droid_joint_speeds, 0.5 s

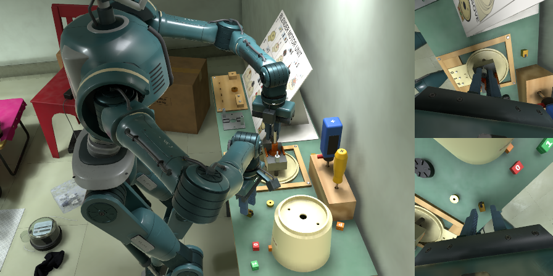R joints 87 62 -116 127 -109 69 -73, 329 -243 844, 0 0 -100, -61 -79 0, 30. L joints 72 8 -82 86 72 -94 136, 435 -36 900, 0 0 -100, 86 -51 0, 12. Torso joints 409. Base. Camera 217 -1039 1734, 2 78 -63, 99 -8 -7

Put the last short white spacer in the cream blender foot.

[0.00, 0.00, 0.00, 0.00, 0.00, 0.00, 0.00, 0.73, -0.03, 0.00, -0.02, -0.02, -0.03, 0.03, -0.01, 1.00, 0.000, 0.000, 0.000, 0.000]
